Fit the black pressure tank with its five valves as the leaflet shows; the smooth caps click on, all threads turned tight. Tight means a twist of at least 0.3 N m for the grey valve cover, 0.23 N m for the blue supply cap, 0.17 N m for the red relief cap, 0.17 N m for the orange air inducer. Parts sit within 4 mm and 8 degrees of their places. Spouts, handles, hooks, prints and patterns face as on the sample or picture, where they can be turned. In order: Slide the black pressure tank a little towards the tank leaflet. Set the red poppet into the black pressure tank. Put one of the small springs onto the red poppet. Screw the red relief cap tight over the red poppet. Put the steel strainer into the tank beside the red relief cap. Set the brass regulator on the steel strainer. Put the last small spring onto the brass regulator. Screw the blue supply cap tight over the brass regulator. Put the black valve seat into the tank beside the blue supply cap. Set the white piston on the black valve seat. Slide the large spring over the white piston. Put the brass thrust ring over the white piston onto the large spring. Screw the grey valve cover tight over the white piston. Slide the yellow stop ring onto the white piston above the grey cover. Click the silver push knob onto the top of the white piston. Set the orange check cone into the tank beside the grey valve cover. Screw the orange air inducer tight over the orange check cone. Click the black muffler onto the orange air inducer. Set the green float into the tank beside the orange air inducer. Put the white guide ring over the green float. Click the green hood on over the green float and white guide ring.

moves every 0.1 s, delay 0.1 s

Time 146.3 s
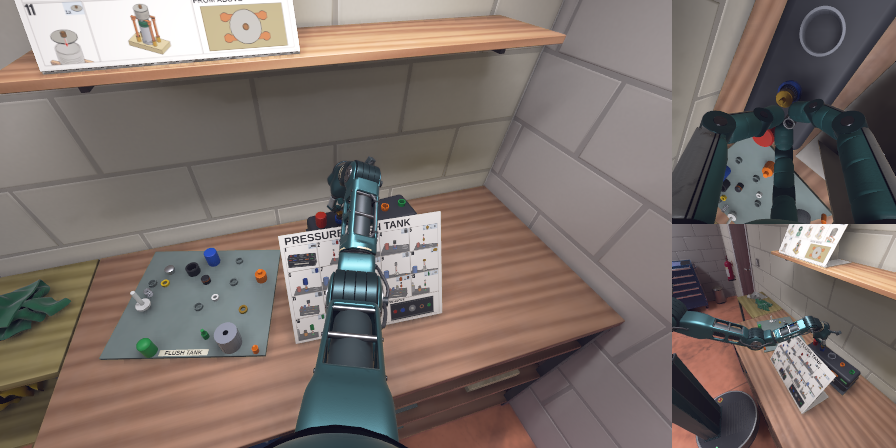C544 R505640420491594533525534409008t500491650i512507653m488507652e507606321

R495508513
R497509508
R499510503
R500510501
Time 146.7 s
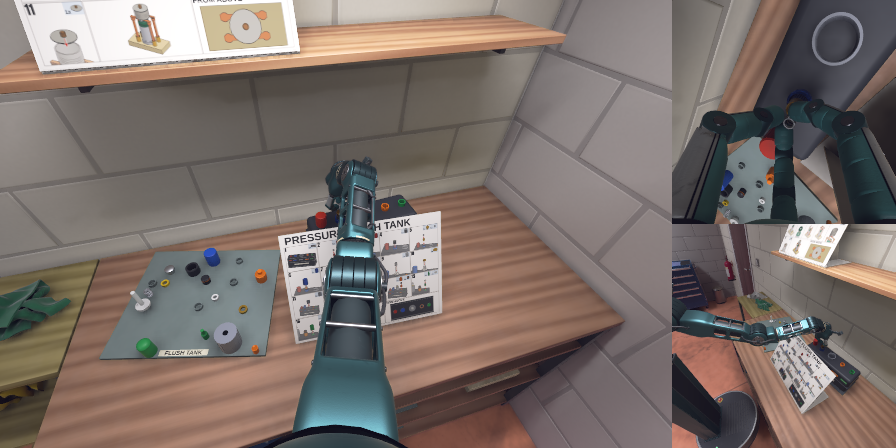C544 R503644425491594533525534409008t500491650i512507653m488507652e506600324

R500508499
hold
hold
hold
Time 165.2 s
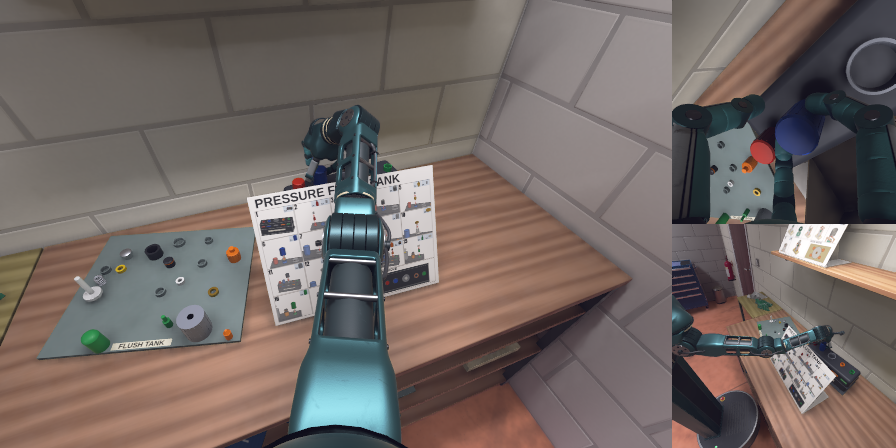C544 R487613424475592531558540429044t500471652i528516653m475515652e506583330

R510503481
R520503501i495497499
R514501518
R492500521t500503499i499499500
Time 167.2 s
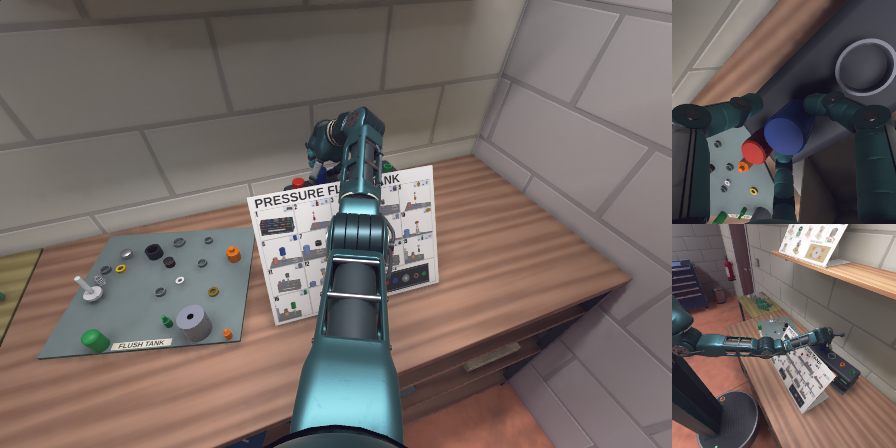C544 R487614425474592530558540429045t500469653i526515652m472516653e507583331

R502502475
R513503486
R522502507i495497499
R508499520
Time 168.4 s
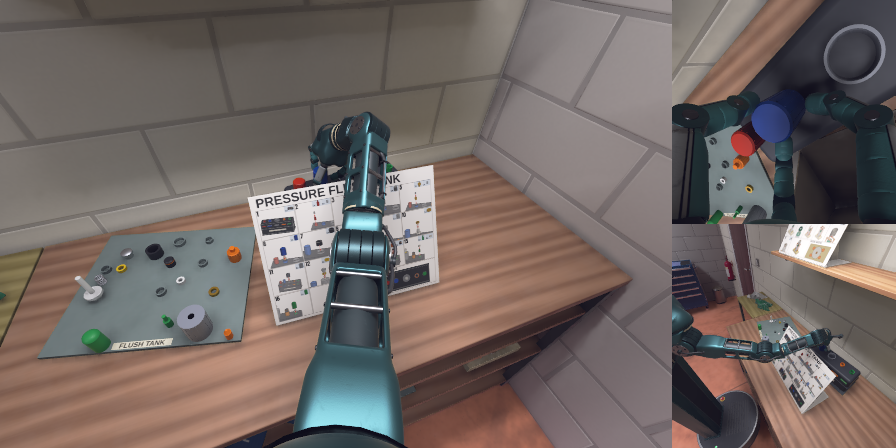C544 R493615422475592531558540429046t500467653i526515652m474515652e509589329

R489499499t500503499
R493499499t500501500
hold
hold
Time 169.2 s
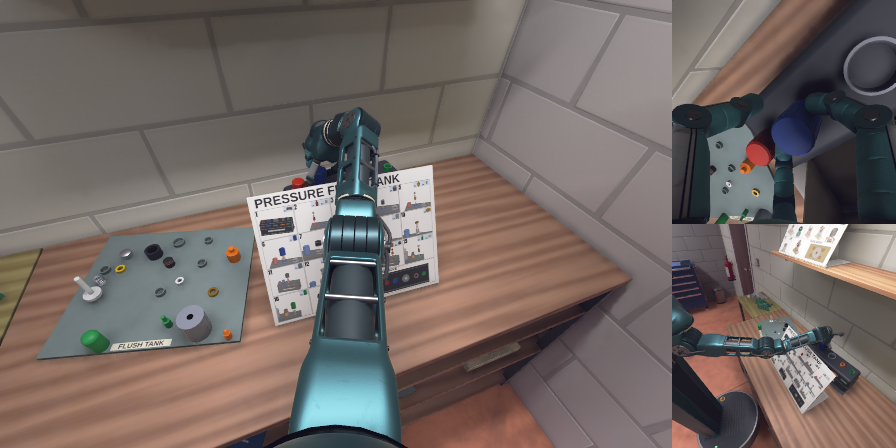C544 R487614424475592531558540429046t500470653i528516653m474515652e506585330

R510502480
R518502497i495497499
R513500514
R494500518i499499500
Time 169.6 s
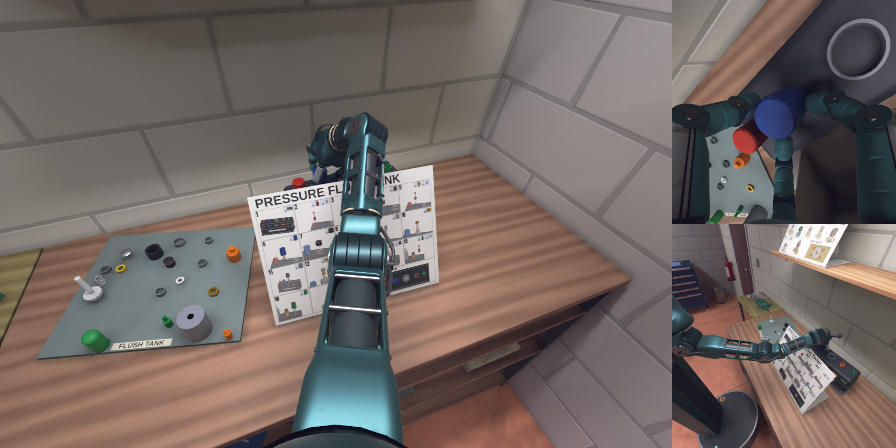C544 R492615422475592531558540429045t500468653i526515652m474515653e509587329

R482500508
R488501491i501500500
R500501479
R513502487
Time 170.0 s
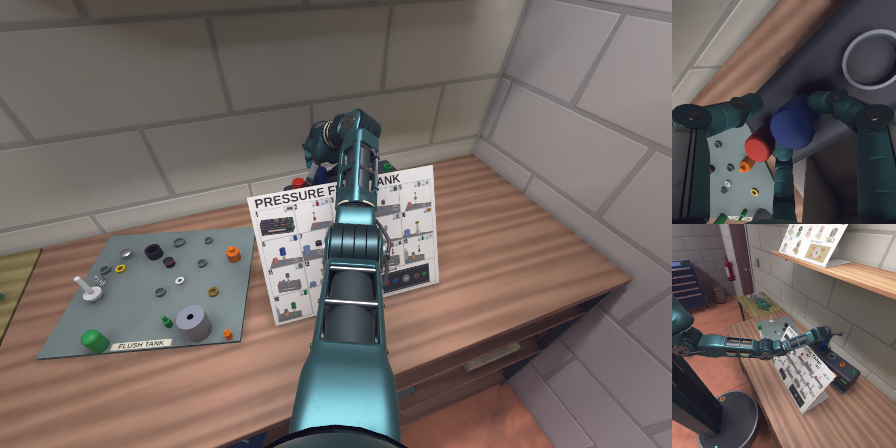C544 R488615421475592531558540429047t500469653i530517653m474515653e506587329

R519501506i495497499
R505499517
R485499516t500503499i499500500
R482500500
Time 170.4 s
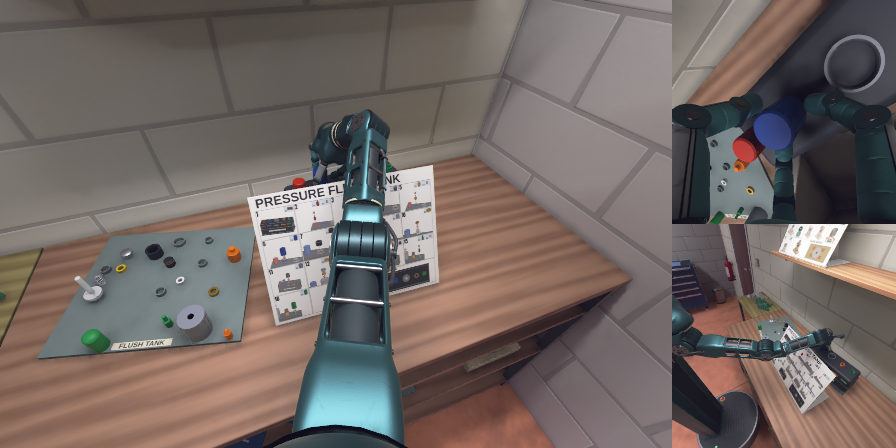C544 R490615424474592530558540429046t500469653i526515652m471517653e508586330

R494501483
R508502480
R518502497
R514501513i496498499
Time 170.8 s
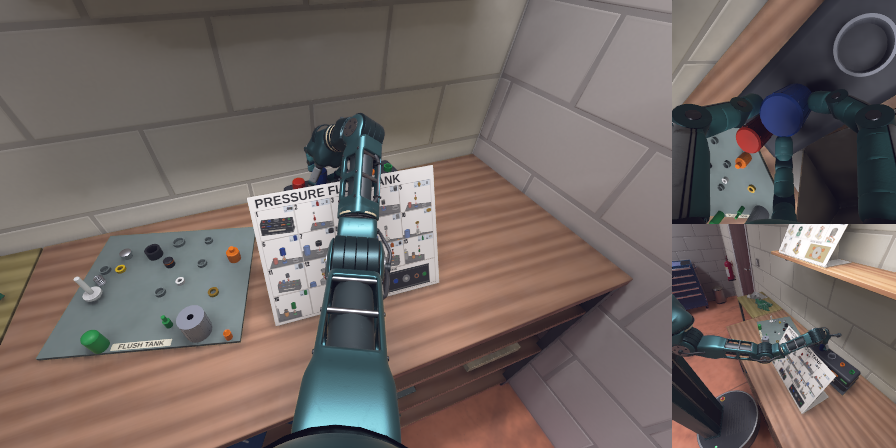C544 R489615419475592531558540429046t500468653i528516653m474515652e507592327

R494500518i499499499
R483500511502500502500
R493501498507500505500
R506503489508501506500
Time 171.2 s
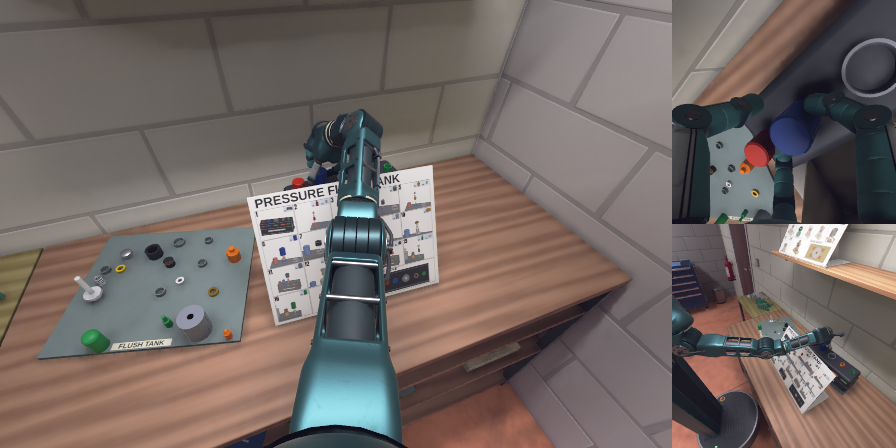C544 R488615425473591532557542430045t500470652i526515652m473516653e507584330

Ri500500501
R503500496
hold
hold
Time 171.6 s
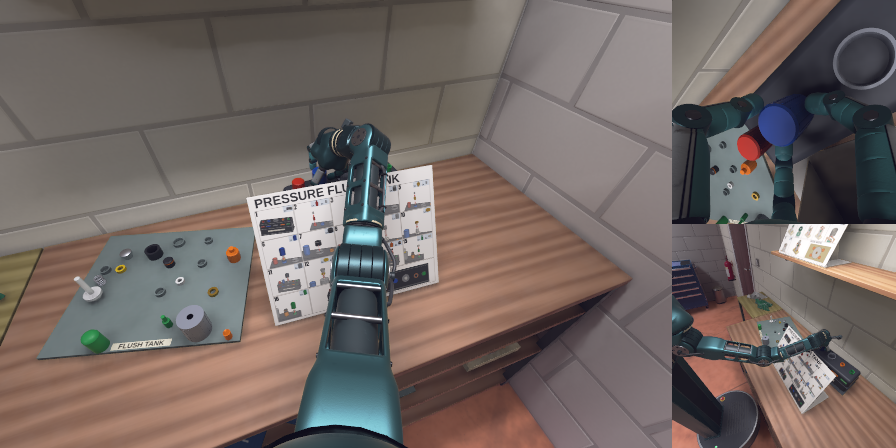C544 R489616422469587538555549432044t500470652i527515653m474515652e509596326

R500500501500494500500t500505500i495497500m504497500
R501500501500488500500
R502499501500485500500t500505500i499499499m504497500
R501500501500486500500t500503499i494497498m504497499
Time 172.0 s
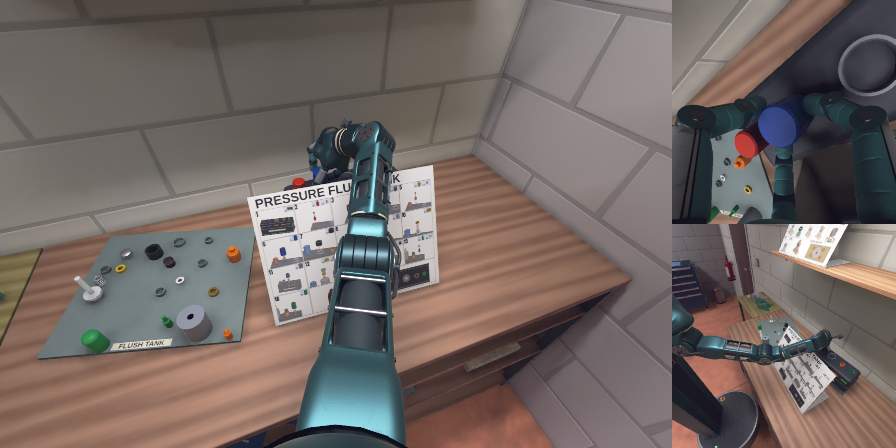C544 R490616422464587533564549440039t500473653i525514653m476514653e511588328

R500500500501492500500t500511496i484491493m514492494
R500500500501497500500t500515493i479488490m519489490
Rt500514494m519489490
Ri481489491
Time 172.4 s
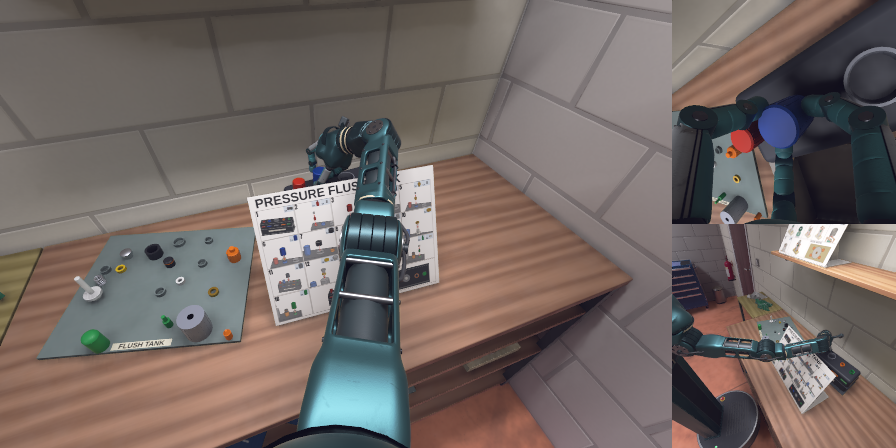C544 R490616422462587531568549446035t500475652i523513652m478513652e513582329

hold
R500499500500501501500m518490491
R500499499500507501500
R500499499500513500500
R499499499500516501500t500515493i479488489m520488489
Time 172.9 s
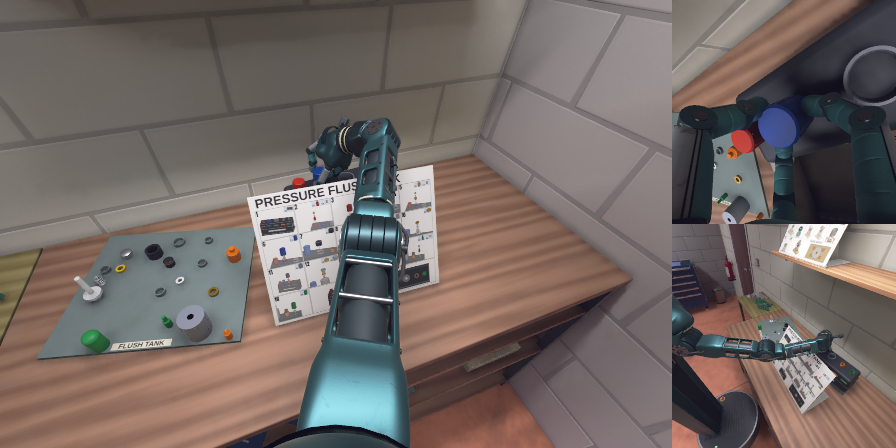C544 R490616422463587532566549443035t500475652i523513652m478513652e512585329

R499499499500516501500t500514494i480489490m519489490
R499499499500516501500t500516493i477487489m522488489
R499499499501516501500t500518492i475486487m524486487
R499499499501517501500t500519491i474485486m525486486
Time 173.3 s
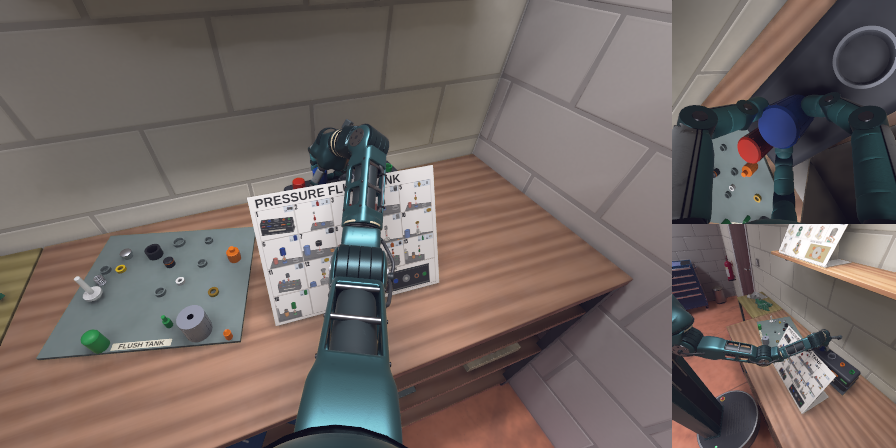C544 R490616422471588539551548429035t500476652i523513652m478513652e508597325

R499499499500517501500
R499499499500516501500
R499499499501515501500
R499498498501510501500
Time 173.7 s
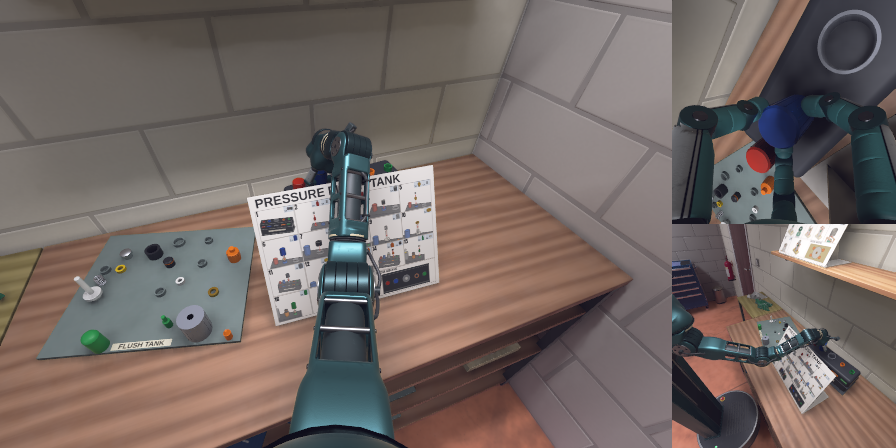C544 R490616422482588545531548418034t500476652i523513652m478513652e502604322

hold
R500498499
hold
Rt500514494i480489491m519489491
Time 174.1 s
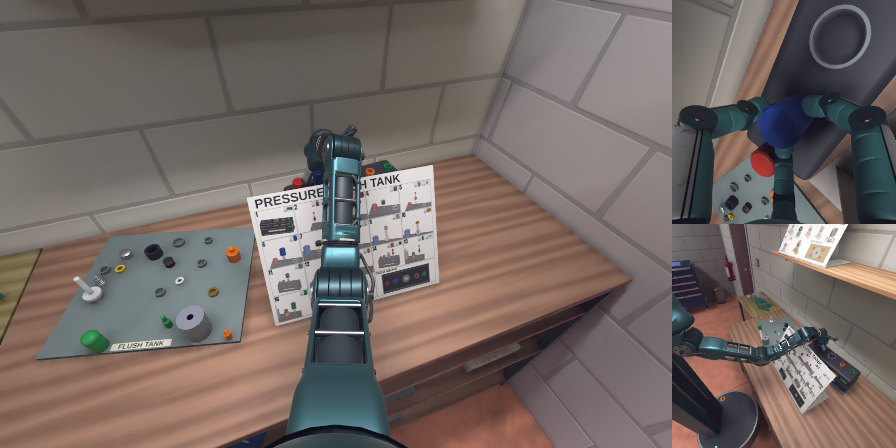C544 R490616422485588546526548416034t500476652i523513652m478513652e501605322

Rt500505498i493496497m507496497
R500498499501501501500t500499500i501500500m499500500
Rt500499500
R500499499500502500500t500498500i501501500m499501500
R500500499500501500500i501501500m499501500
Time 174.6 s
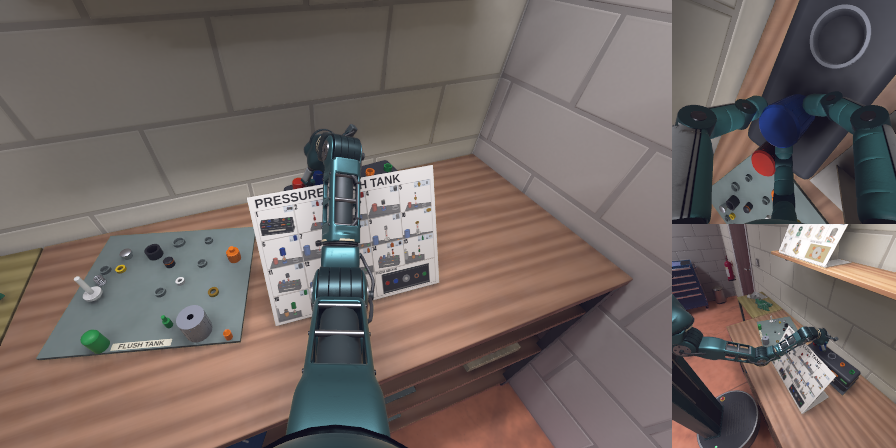C544 R489616422484587546525549416039t500474652i525515653m476514652e501605322

Rt500499500
Rt500499499
hold
hold
R500500500500496500500
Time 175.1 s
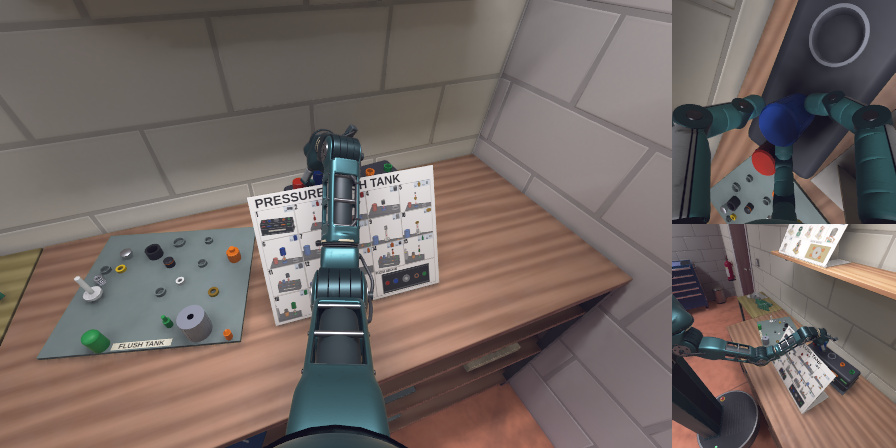C544 R489616422485587546525549416042t500471652i526515653m475514652e501605322

R501500500500491500500
R501500500500487500500
R501500500500485500500
R501500500500484500500
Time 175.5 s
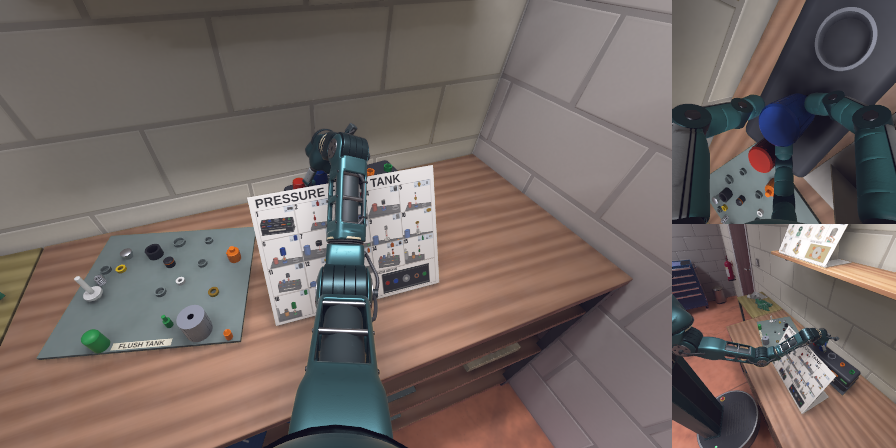C544 R489616422480587545534549419042t500471651i526515653m475514652e503604323

R501499501501484500500
R501499500501486500500
R501499500500489500500
R500500500500493500500
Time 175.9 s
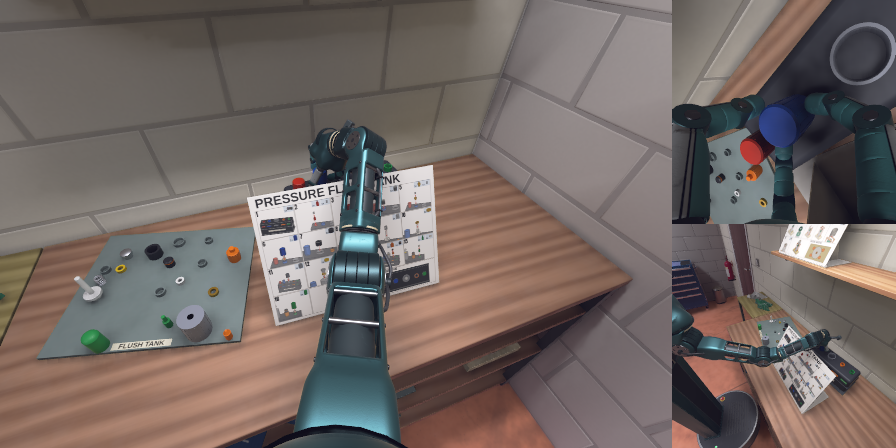C544 R490616422471587540551549429042t500471651i526515653m475514652e508598325

hold
hold
hold
R500500500500495500500t500502501i495497500m504498500
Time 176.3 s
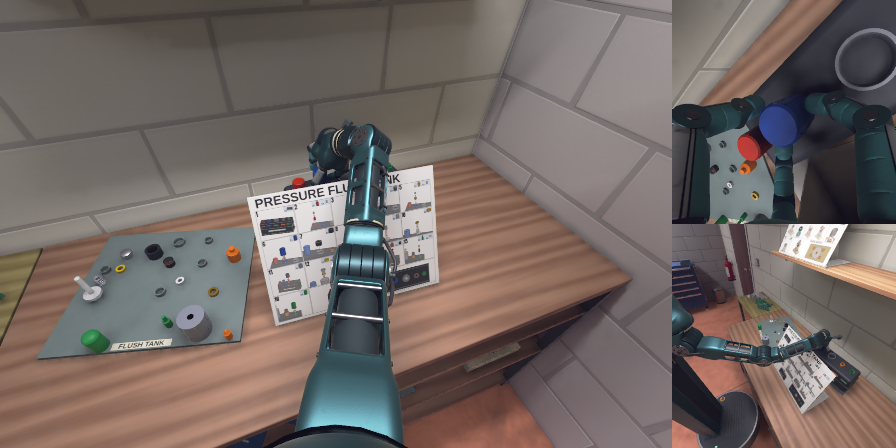C544 R490616422468587538555549433042t500471651i526515653m475514652e509596326

R501500501500490500500
R501500501500487500500t500503501i499500500m504498500
R501500501500488499500t500504500m500500499
R500500500500492499500t500504499i492495497m507496497
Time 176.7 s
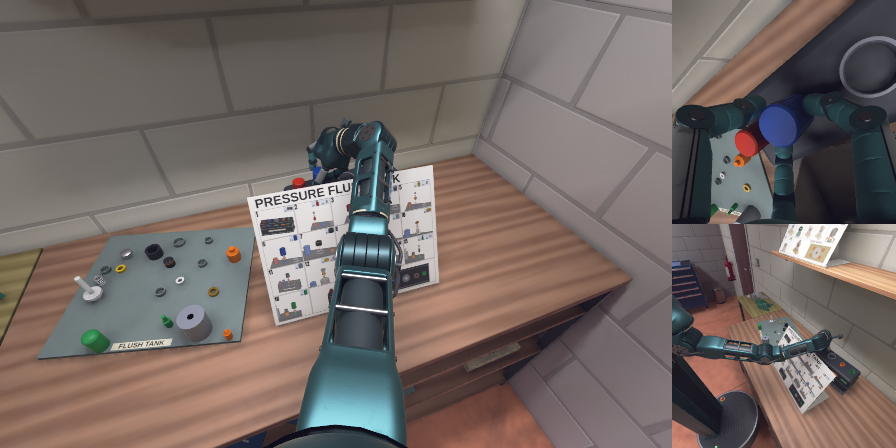C544 R490616422464587534563549440039t500473652i525514653m476514653e511589328

R500500500500497500500t500511495i480489491m518490491
Rt500514493i477487489m522488489
Rt500516493i476487488m523487488
Rt500517492i474486486m525486486
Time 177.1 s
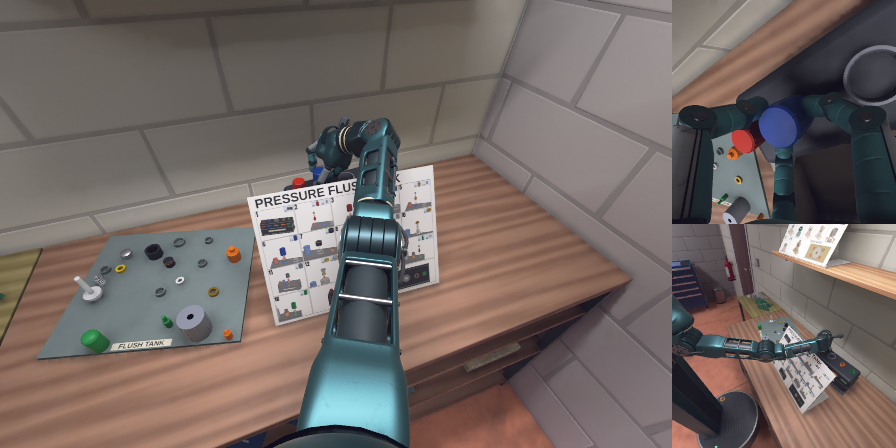C544 R490616422463587531567549444035t500475652i523513652m478513652e512584329

R500499499500501500500t500518491i473485485m526485485
R500499499500508501500i472485485m527485485
R500499499501515501500t500519491i472484484m527485485
R499499498501519501500i472485484
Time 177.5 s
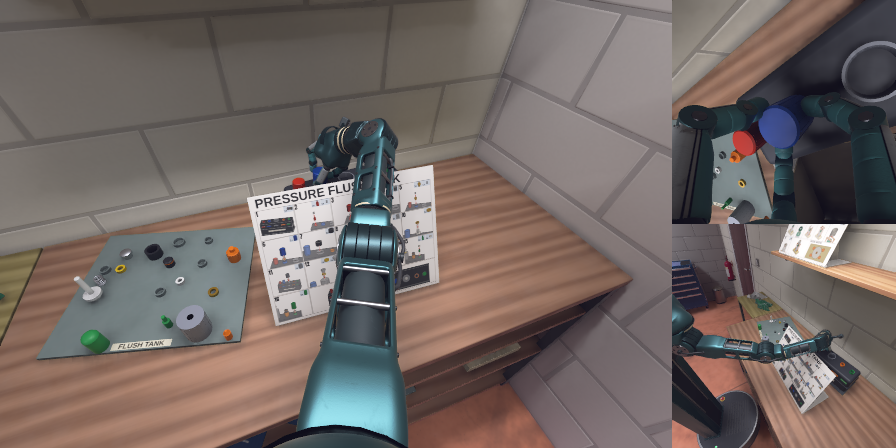C544 R490616422466588535561548437034t500476651i523513652m478513652e510591327

R499499498500520501500
R500499498500521502500
R501499498500522502500
R501499497500522502500
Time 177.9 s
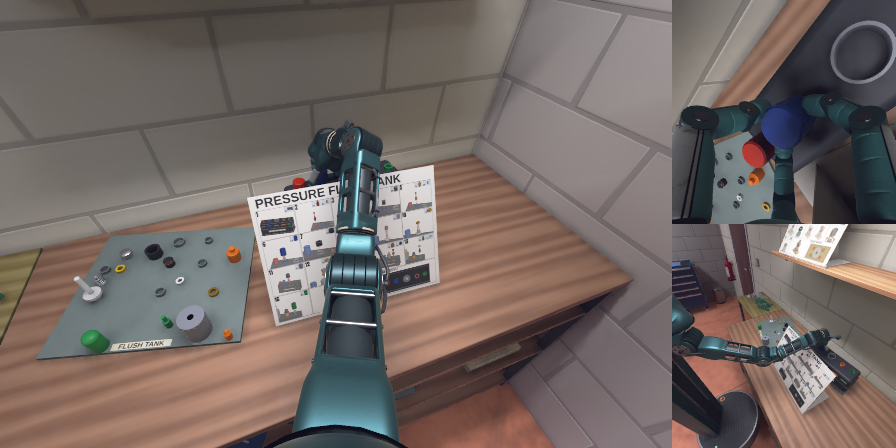C544 R489616422475587542545549425033t500478651i524514653m479512651e507600324

R500499497499521502500t500516492i471485483m526486486
R500499497499515501500i471485483m527487486
R500499497500508501500i471485483m527487486
Rt500519491i470485483m526487487
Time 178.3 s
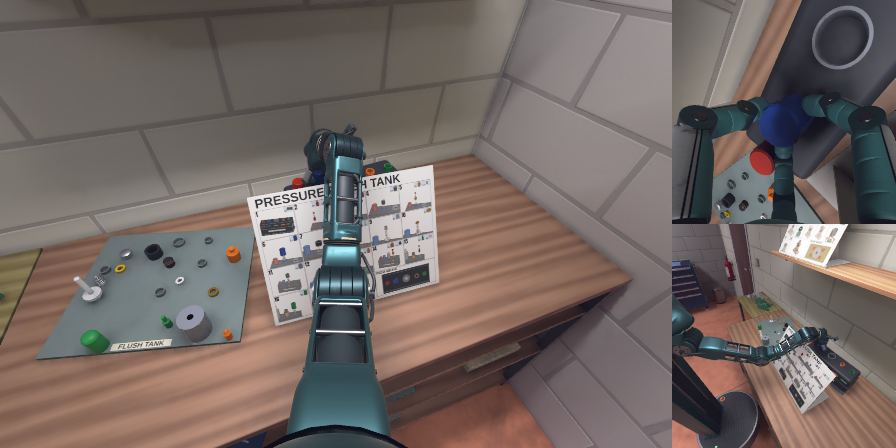C544 R489616422485588546528548417034t500476652i524514653m479512651e502605322

Ri470485483m525488487
Rt500515493i477488488m520491491
Rt500505498i492496497m507497498
Rt500499500i501500500m500500501
Rt500499500m499501500
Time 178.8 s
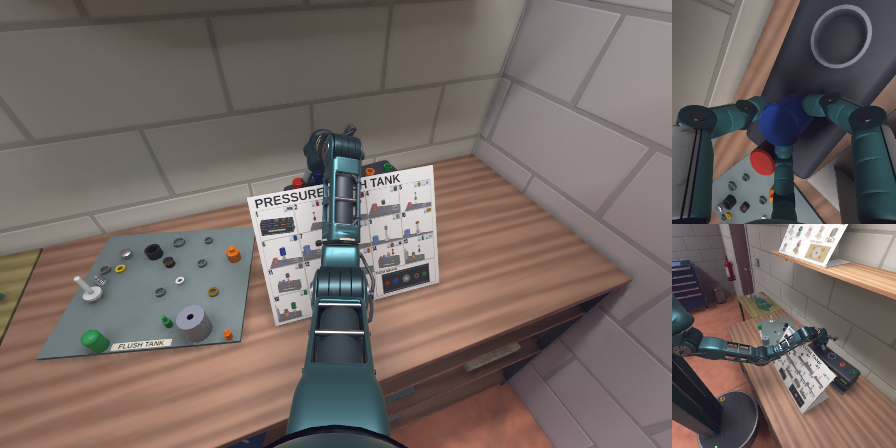C544 R489616421485588546527548417037t500474652i525514653m479512651e501605322

R501500500500503501500t500499500i501501500m498501500
Rt500499499i501501499
hold
R500500500m499500500
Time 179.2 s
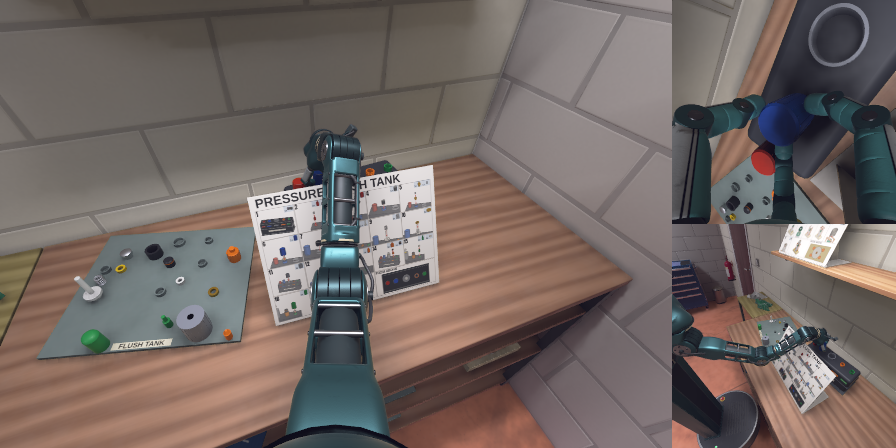C544 R490616422485587546525548416041t500471652i526515652m477513651e501605322

hold
Rt500497500i503502501m497502500
Rt500492500i505503500m493504500
R500499500t500493501m493504501
R500494500501498500500
R500489500502494501500
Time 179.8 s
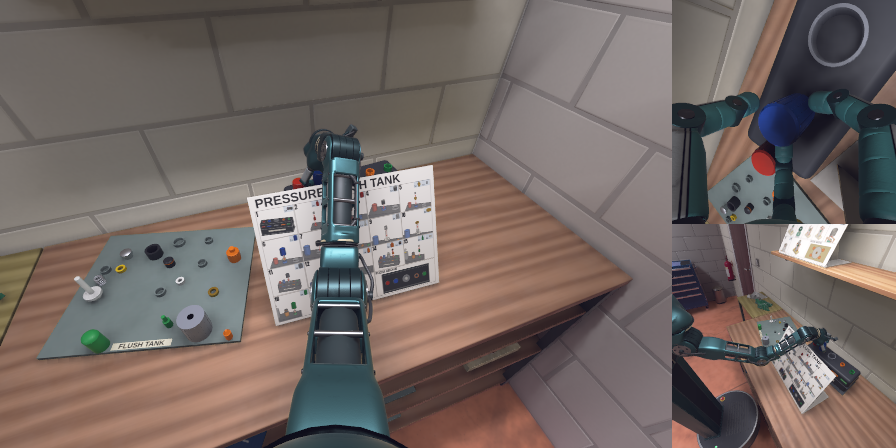C544 R490616422485587546524549416052t500465652i530517652m471517652e501605322

R500487501503490501500
R500489501503486501500
R500491501503484501500
R500492501503484502500
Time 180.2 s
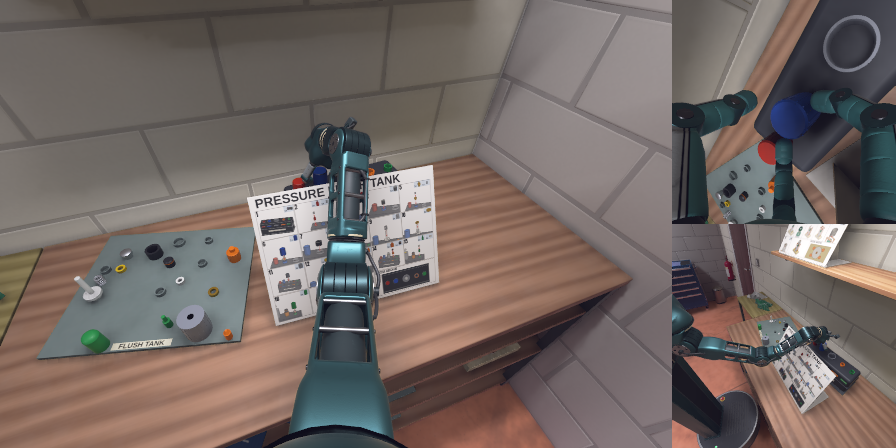C544 R489611422478586547535552422056t500464653i531518652m469518652e504603323

R500493501503484502500
R500493502503484502500
R500494502503484502500
R499495502503484502500
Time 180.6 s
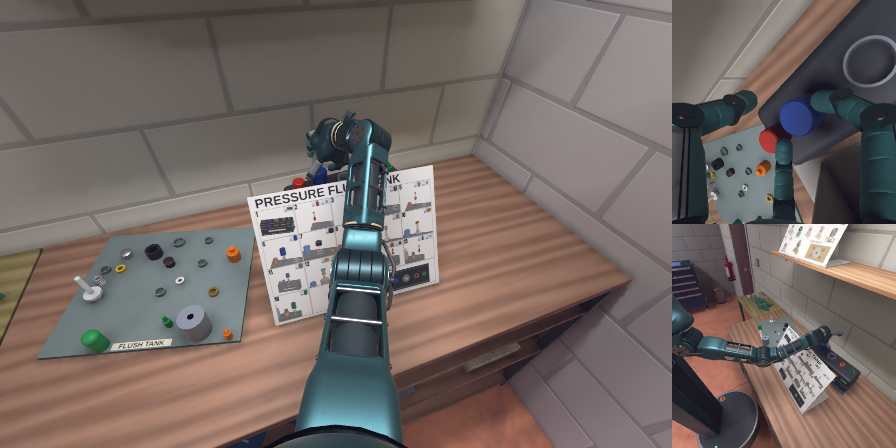C544 R489608423465583544551556434056t500464653i531518652m469518652e509597326

R499496502503485502500
R500495501502488502500
R500491500500494500500
R500487500498499498500
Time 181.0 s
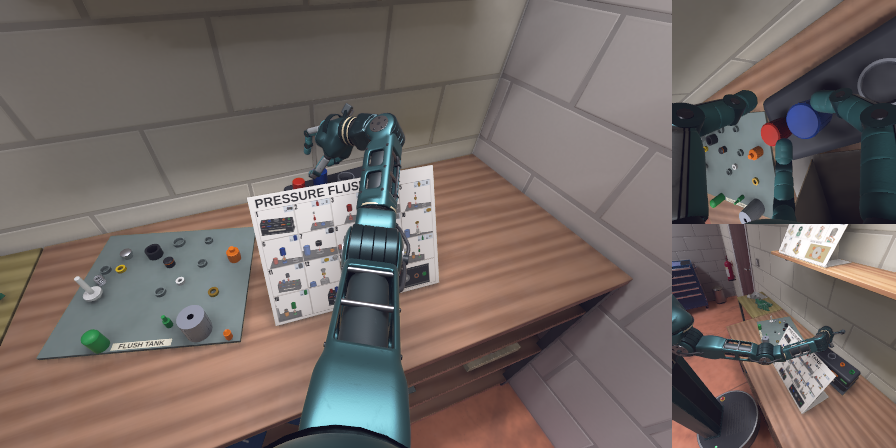C544 R488605423454580538562560449056t500464653i531518652m469518652e514584329

R499484500496502496500
R499484500496503495500
R499491500497501496500
R500498500498500498500
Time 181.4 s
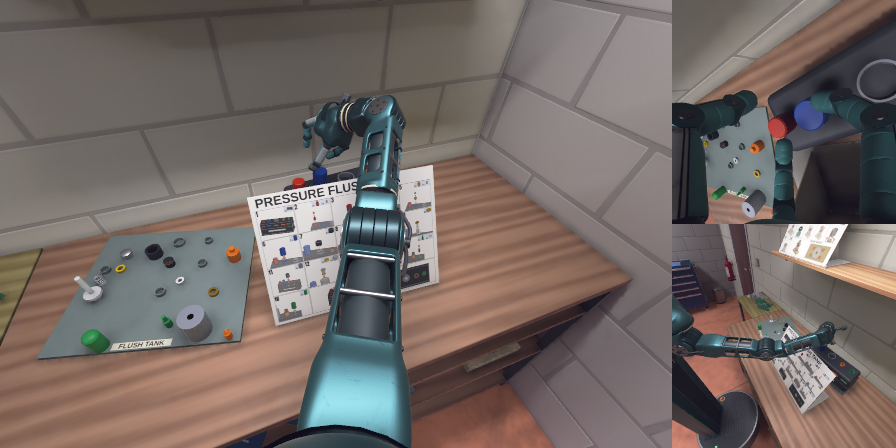C544 R488600423459584536564555446056t500464653i531518652m469518652e513579330

R500501500499500499500
R500501500
hold
hold
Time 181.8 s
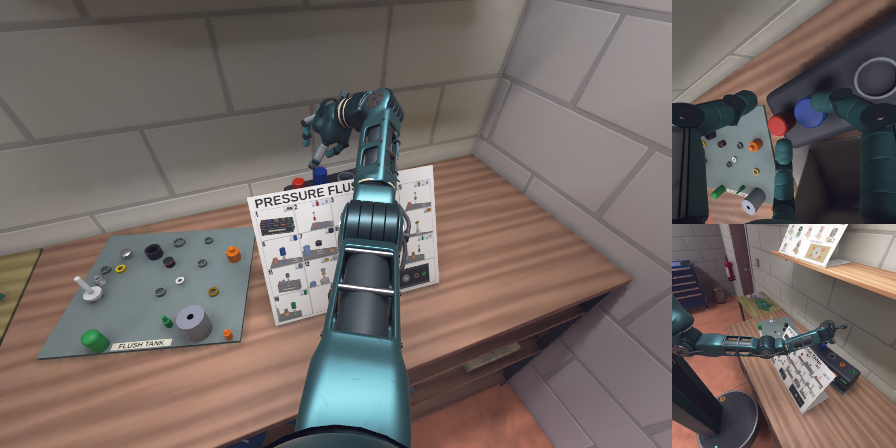C544 R488600423460585534565552445056t500464653i531518652m469518652e512577331

B500500501
B500500510
B500500525
R498500500 B500500544
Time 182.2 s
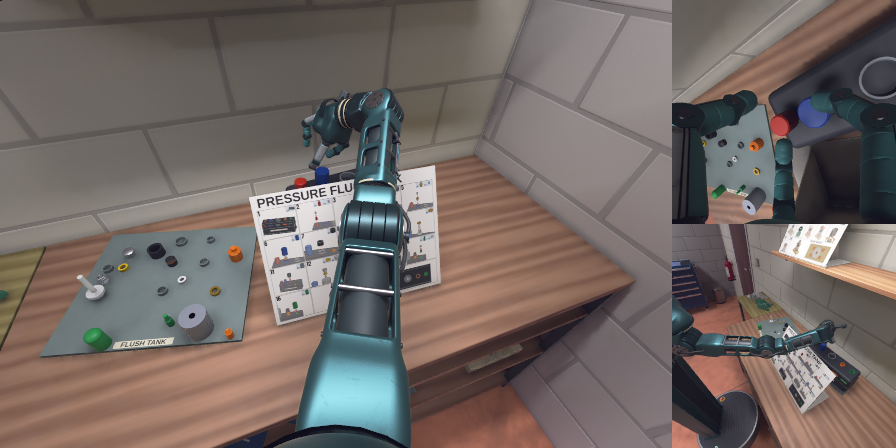C544 R488599423460585534565553445056t500464653i531518652m469518652e513577331

R496500500 B500500557
R496500500500499499500 B499500566
B499500568
R500499499500500500500 B500500566
